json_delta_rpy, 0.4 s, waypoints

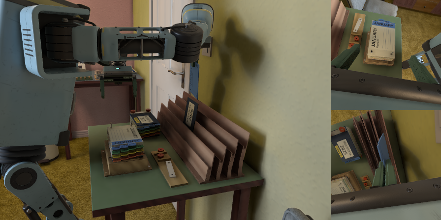R 585 -231 325, 13 13 -98, 88 -47 6, 2. L 256 -144 225, -38 -64 -67, -86 51 0, 110. Base. Camera -246 -952 470, 64 70 -31, 74 -67 2

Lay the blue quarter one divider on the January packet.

{"right": {"position": {"x": -70.6, "y": -25.1, "z": 19.5}, "rotation": {"roll": 23.6, "pitch": 6.4, "yaw": -4.5}, "grip": 0.00}, "left": {"position": {"x": 0.1, "y": 0.0, "z": 0.0}, "rotation": {"roll": 0.0, "pitch": 0.0, "yaw": 0.1}}, "base": {"forward": 0.1, "left": 0.0, "turn_left": 0.0}}
